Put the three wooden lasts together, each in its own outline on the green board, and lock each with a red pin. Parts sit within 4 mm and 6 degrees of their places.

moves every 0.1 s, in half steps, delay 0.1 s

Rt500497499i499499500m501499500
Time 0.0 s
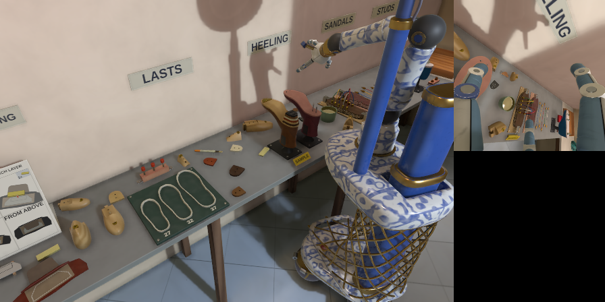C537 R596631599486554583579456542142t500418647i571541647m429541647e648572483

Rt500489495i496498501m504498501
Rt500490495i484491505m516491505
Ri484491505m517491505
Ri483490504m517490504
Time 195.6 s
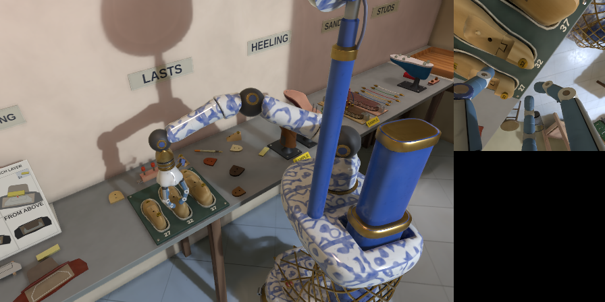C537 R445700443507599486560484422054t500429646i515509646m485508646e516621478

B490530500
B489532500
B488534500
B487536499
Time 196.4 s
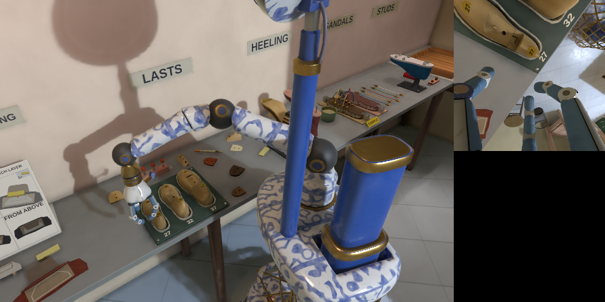C537 R420701426508599486560484422054t500429646i515509646m485508646e491621460

B487535500
B488534500
B489532500
B490529500
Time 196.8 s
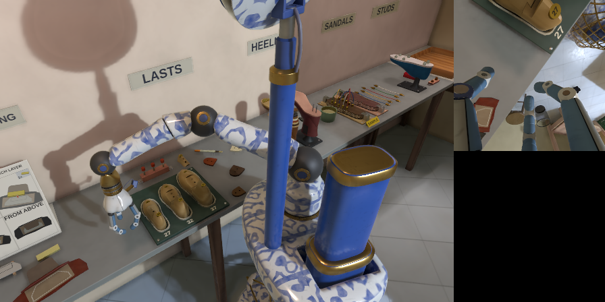C537 R405700415508599486560484422054t500429646i515509646m485508646e475621448

B490526500
B491523500
B493520500
B495516500
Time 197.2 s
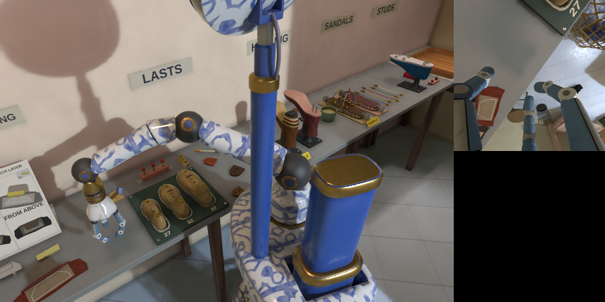C537 R397701408508599486560484422054t500429646i515509646m485508646e467621442

B496513500
B497509500
hold
B501505500
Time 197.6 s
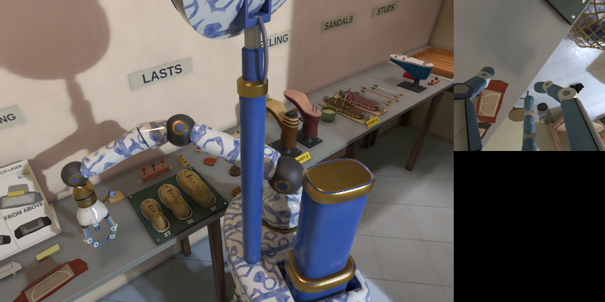C537 R392701405508599486560484422054t500429646i515509646m485508646e462621439

B504514500
B508526500
B511534501
B512535501
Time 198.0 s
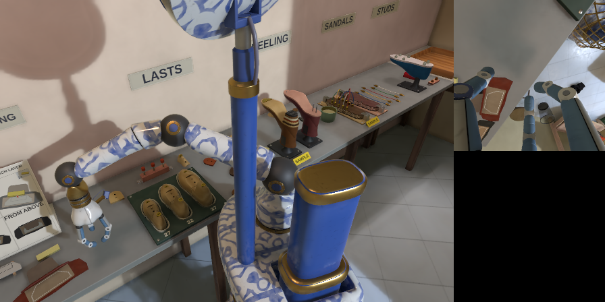C537 R386700405507599486560484422054t500429646i515509646m485508646e456621439

B510528500
B506516500
hold
hold
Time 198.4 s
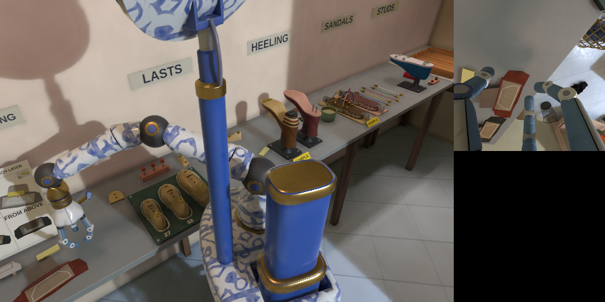C537 R372701405508599486560484422054t500429646i515509646m485508646e443621439

hold
hold
R504500519502508499500t500512500i505503500m495503500
R510498538502518499500t500518500
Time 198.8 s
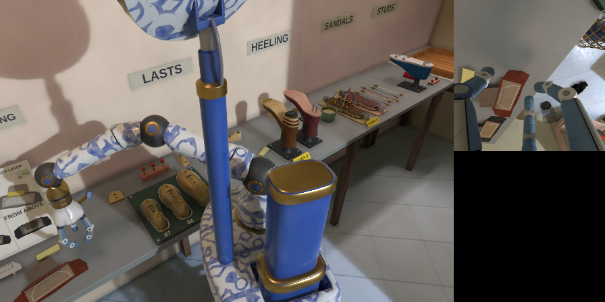C537 R373701405508599486560484422054t500429646i515509646m485508646e444621439

R513498555502530496500t500521500i504502500
R513498566504540495500t500516500
R515500574506550494500t500512500i501500500
R517500578508556493500t500512500
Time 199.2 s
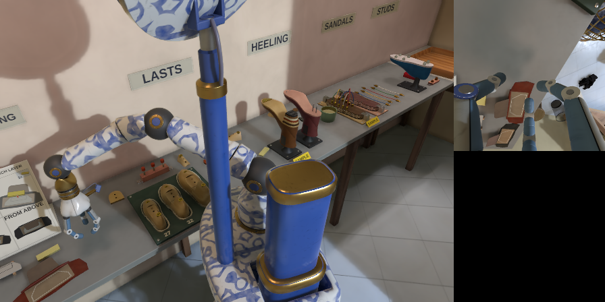C537 R375700416507599487542485410047t500450647i519511646m480511646e447617445

R517498578508562493500t500512500
R517498578508566493500t500512500
R517498573506568494500t500512500
R517498569506566494500t500512500
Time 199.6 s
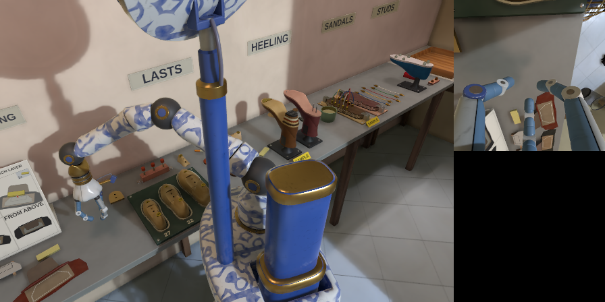C537 R379700433506599489496489401038t500465647i520511647m480511646e452613451

R514500568509566495500t500505498i492496497m508496497
R513500566509566495500t500501500i500501500m500500501
R515500565506568494500t500501500i499499500m501500500
R515498565507568496500t500510498i492495497m507496497
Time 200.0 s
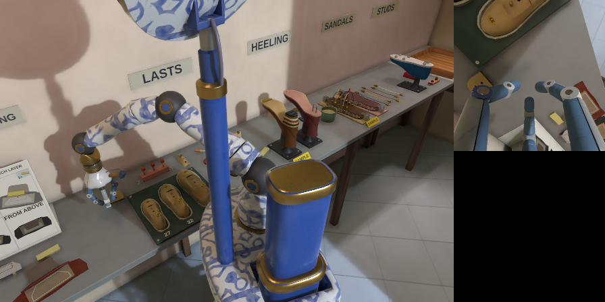C537 R382700448505600491448495415026t500474646i516510645m484509645e456609454

R514498564507566496500t500501501i502501501m498501501
R515498563505566497500t500501501m497502501
R514500564505568497500
R515500565506568499500
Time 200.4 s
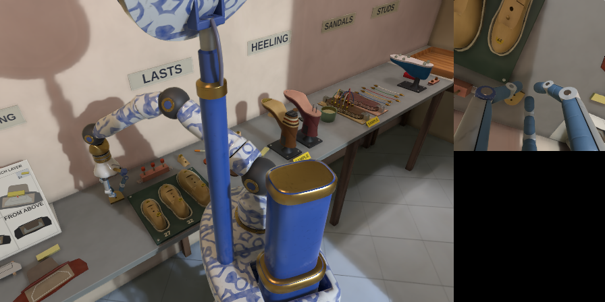C537 R386700462503600493413500452025t500477646i516510646m483510646e458607456

R515498565506566499500
R515498565506566499500
R516500567506566499500
R516500572504568500500
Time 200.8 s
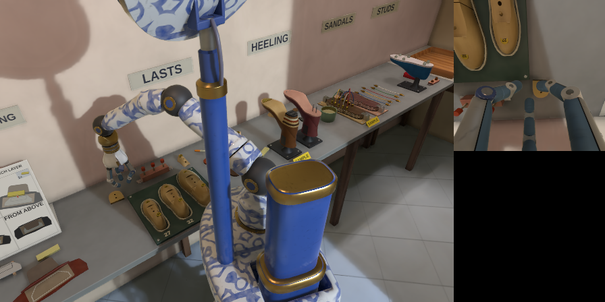C537 R389700477502600496400502501029t500477647i519511647m481511646e460607458

R516500576504568500500
R516500576504564500500
R517504573504558500500
R518508571503552501500
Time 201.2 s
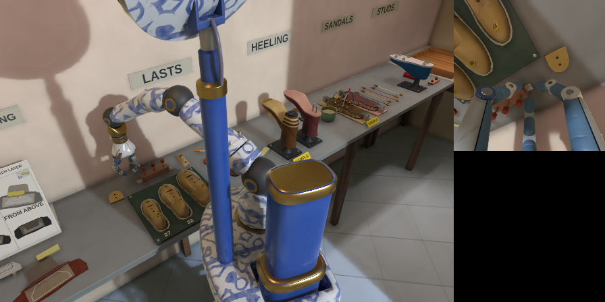C537 R392700493501600498413502550029t500477647i519511647m480511646e460609462

R515512565503544501500
R511518556503536501500
R508522537503526501500
R506524522503516501500
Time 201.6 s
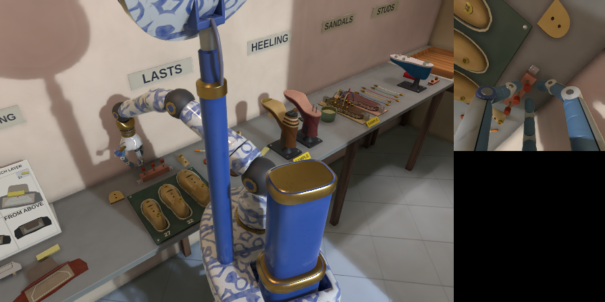C537 R396703507500600499435501576029t500477647i519511647m480511646e460614466

R503514510501508502500
hold
hold
hold
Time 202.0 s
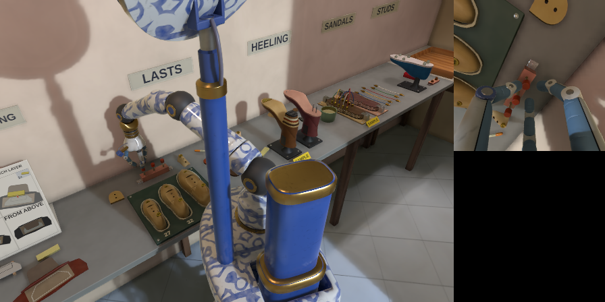C537 R396706510500600500442500581029t500477647i519511647m480511646e460616468

R504506500
R510512501
R510518501
R507522500
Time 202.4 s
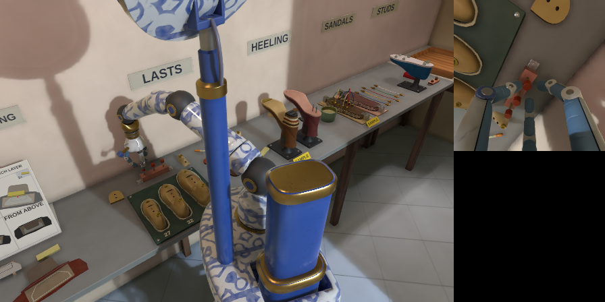C537 R398708510500600500442500581029t500477647i519511647m480511646e460616468

R503524501502500499500
R501522502
R500516500
R500510500
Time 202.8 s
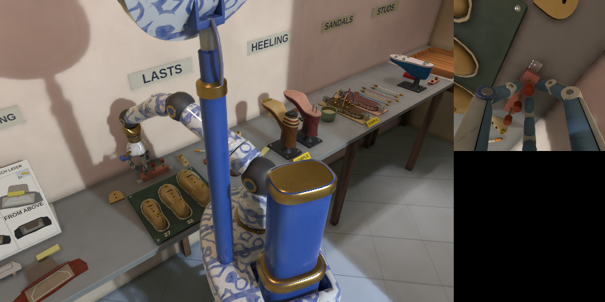C537 R398713511500600501442500581029t500477647i519511647m480511646e460618469

R502506499
hold
hold
hold
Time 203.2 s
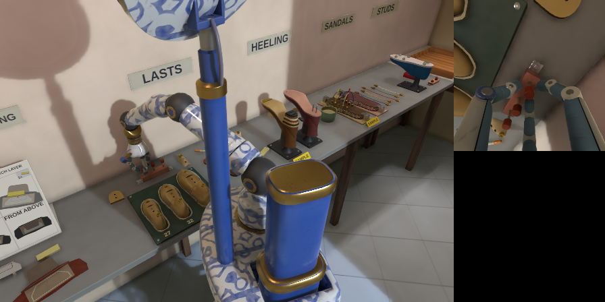C537 R398714510500600501442500581029t500477647i519511647m480511646e459618469

Rt500506500i496497500m504498500
R501500502497502499500
Rt500506500i495497500m504498500
Rt500506500i495497500m504497500
Rt500506500i495497500m504497500
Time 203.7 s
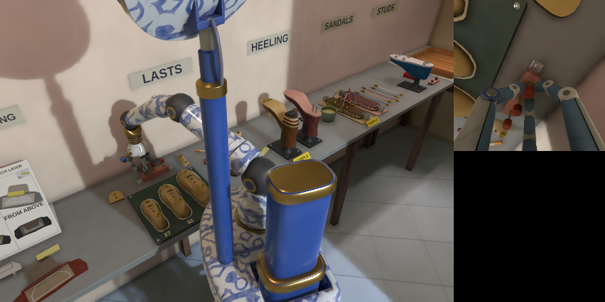C537 R398714511500600499442501582019t500484647i515509647m484510647e459619469

Rt500506500i495497500m504497500
Rt500505497i494497496m506497497
Rt500514492i482490488m517490489
Rt500522485i472484478m528484479
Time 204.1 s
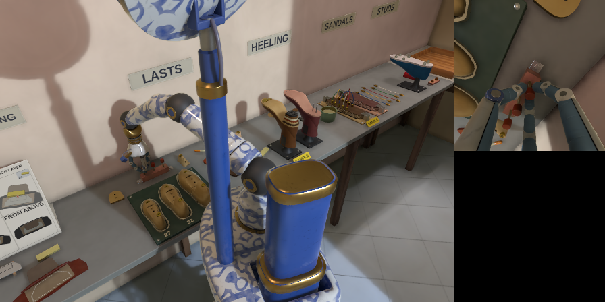C537 R398714511500600499442501582013t500487647i513507647m486508647e459619469

Rt500524484i470483476m530483476
Rm529483477
Rt500522486
hold
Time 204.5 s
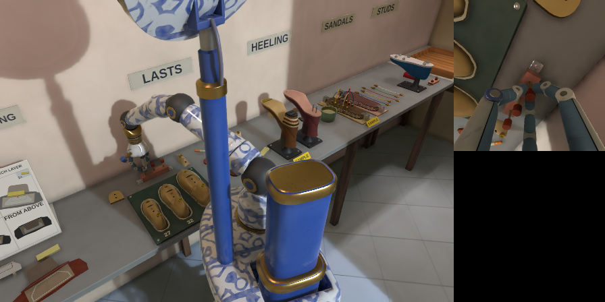C537 R398714511500600499442501582010t500489646i512507646m487508646e459619469

R502500499
hold
hold
hold
R500480500
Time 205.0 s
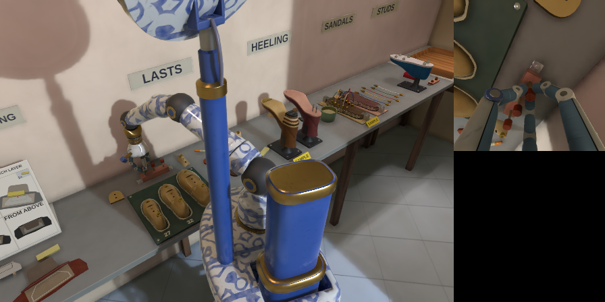C537 R399715510500600499442501582010t500489646i512507646m487508646e460619469

R502460499
R514448496500502500500
R532444495500508500500
R566460490500514500500
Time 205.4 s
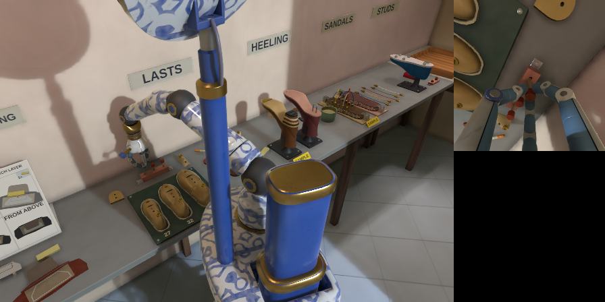C537 R400708510500600500443500582010t500489646i512507646m487508646e461614468

R596480486500522500500
R613496492500528500500
R617504506499532498500
R602508540499532498500
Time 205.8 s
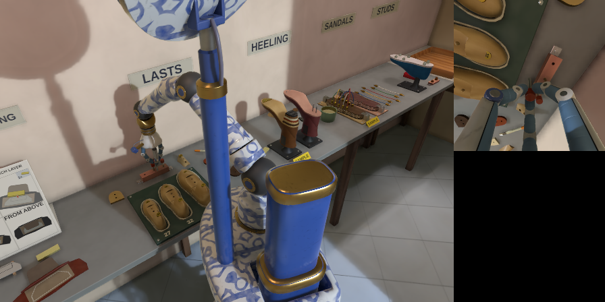C537 R418702508499600500456499590010t500489646i512507646m487508646e473598464

R580510574499532498500
R553512587499528498500i470485477m528481477
R532510588500524500500
R519506577500518500500
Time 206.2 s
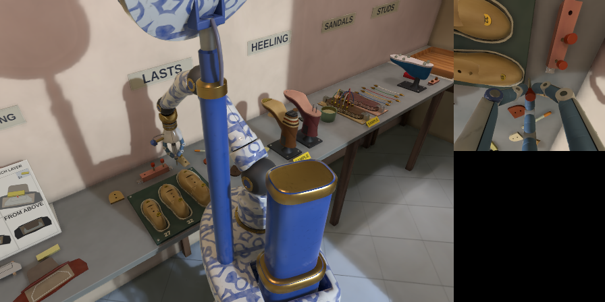C537 R436704521500600500478500598010t500489646i512507646m487508646e480597470

R513504566502512499500
R508504551502508499500
R506502534502506499500
R504500519
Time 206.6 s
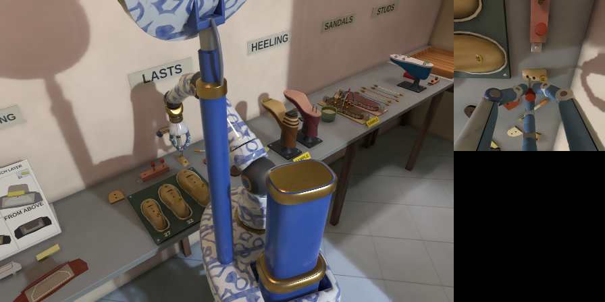C537 R439706536500600499489501599010t500489646i512507646m487508646e480604477

hold
R500500500501500502500
hold
hold
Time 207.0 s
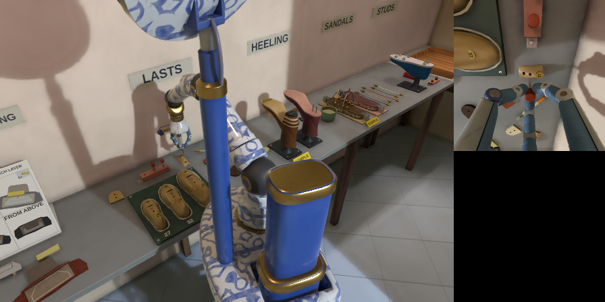C537 R440706538500600500490500600010t500489646i512507646m487508646e480605478

R495502499502500499500
R492506498505500497500
R494508497504500495500
R499508498502500496500
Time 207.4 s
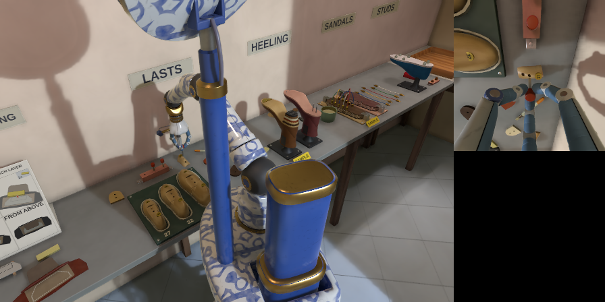C537 R439707538501600502490498600010t500489646i512507646m487508646e479606478

R500508500
R500508500
hold
hold
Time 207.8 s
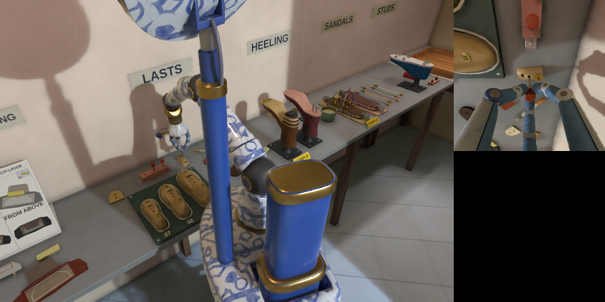C537 R439708538503600503490497599010t500489646i512507646m487508646e477607477

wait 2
R502502499
R502504499t500521487m529482476
R500508500
R500510500
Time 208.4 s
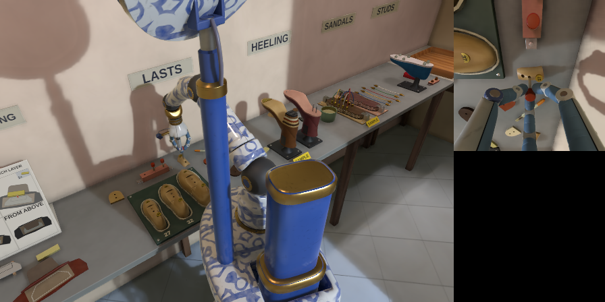C537 R439709538503600503490497599010t500489646i512507646m487508646e477607478

R500510500
R500510500
R500510500
R500512500
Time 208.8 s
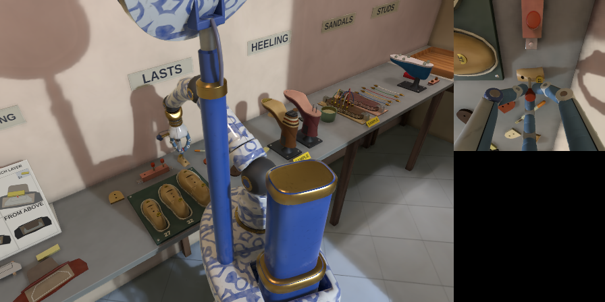C537 R439711538502600503490497599010t500489646i512507646m487508646e477608478

hold
hold
hold
R502510499
R502514499
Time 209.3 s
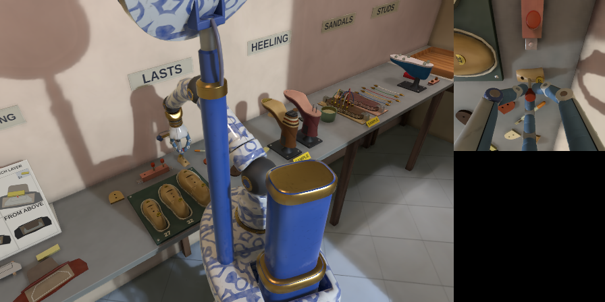C537 R439712538502600503490497599010t500489646i512507646m487508646e477608478

R500518500
R500520500
R500520500
R502518499
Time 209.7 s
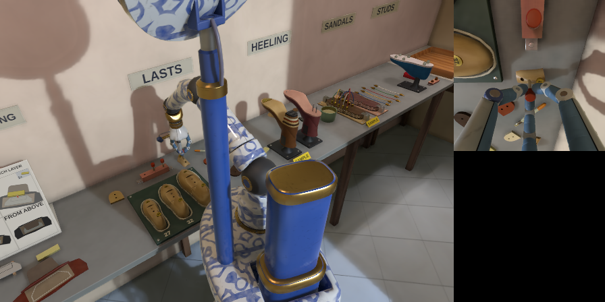C537 R439713538502600503490497599010t500489646i512507646m487508646e476609479

R503516501
hold
R500508500
hold
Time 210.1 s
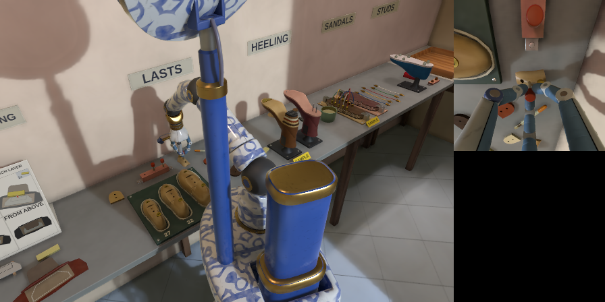C537 R439715538502600503490497599010t500489646i512507646m487508646e476610479

hold
R500500500
R500492500
R500482500
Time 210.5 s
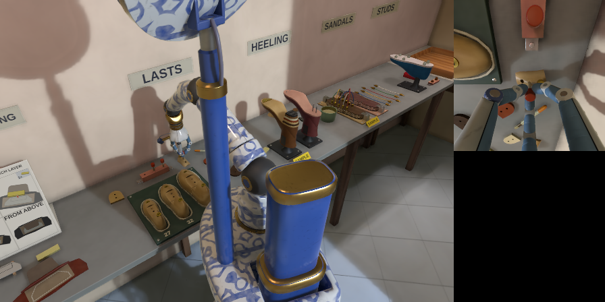C537 R439715538503600503490497599010t500489646i512507646m487508646e476610479

R500476500
hold
R500496500
R500498500
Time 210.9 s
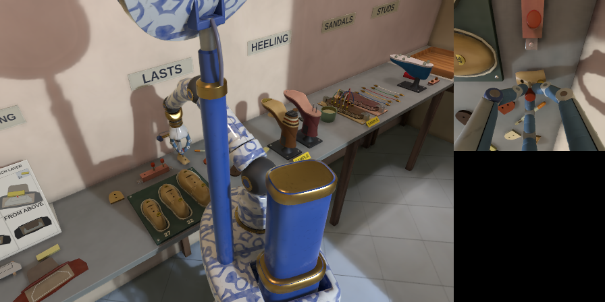C537 R439712538503600503490497599010t500489646i512507646m487508646e477608478

hold
hold
R499482494500492500500
R497468483500482500500
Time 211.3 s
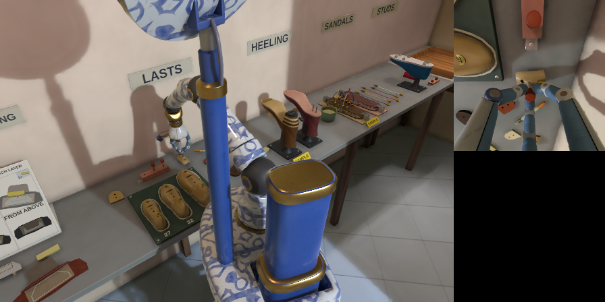C537 R439711537503600503489497599010t500489646i512507646m487508646e477608478

R493464465500468500500
R490470450497458499500
R486476439497448499500
R485482435497438499500
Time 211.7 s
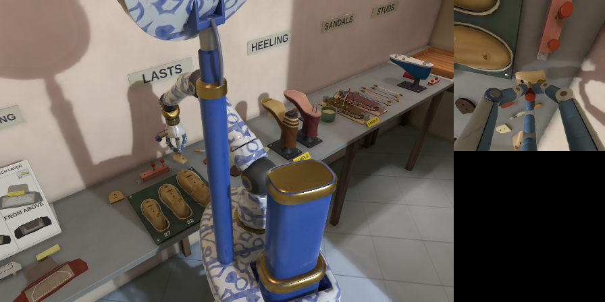C537 R437704529502600503464498593010t500489646i512507646m487508646e479601474

R486486432497434499500
R484488433497432499500
R485490437497430499500
R488490440497430499500
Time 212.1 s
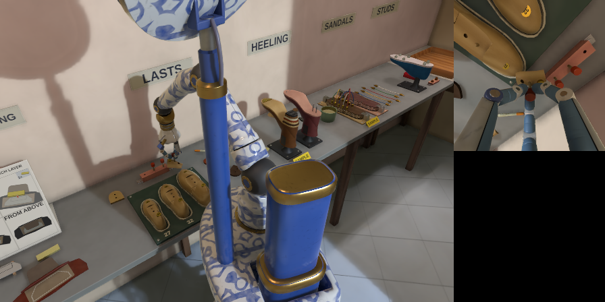C537 R433701514501600503423499563010t500489646i512507646m487508646e482593468

R488490443497432499500
R488492443497432499500
R486494444497430499500
R486492444498430501500
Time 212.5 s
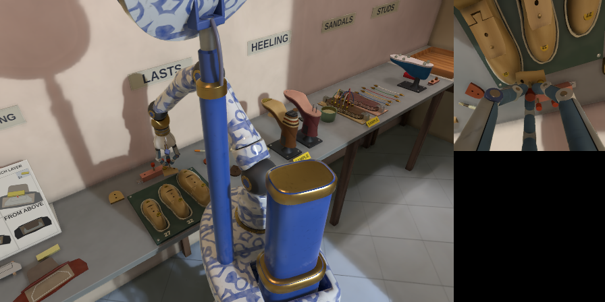C537 R430700501500600502401500515010t500489646i512507646m487508646e485589465

R488492443497432502500
R489492444498432501500
R487492445498430501500
R487492441498430501500
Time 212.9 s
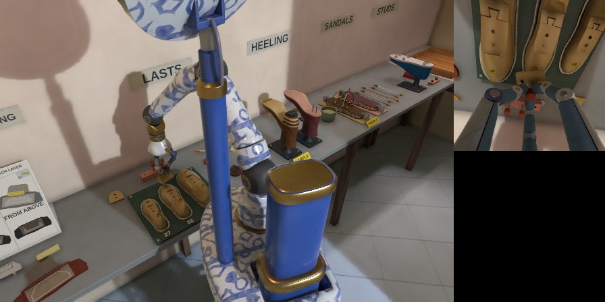C537 R427698489498600501407499463010t500489646i512507646m487508646e487587462

R487492441498430501500
R486490439499430503500
R486492436499432503500
R485492435501434502500
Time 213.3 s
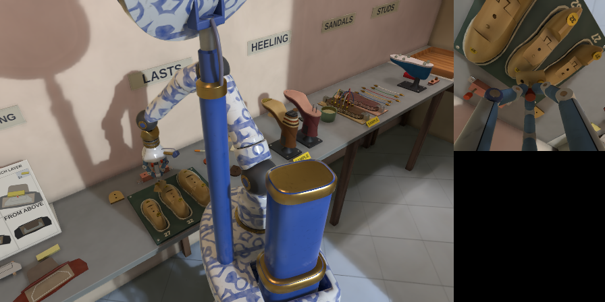C537 R424696476497600499439498421010t500489646i512507646m487508646e489585461

R485494435501438502500
R487500438499444503500e498502501
R488504443499454503500e493506504
R489510449500462500500
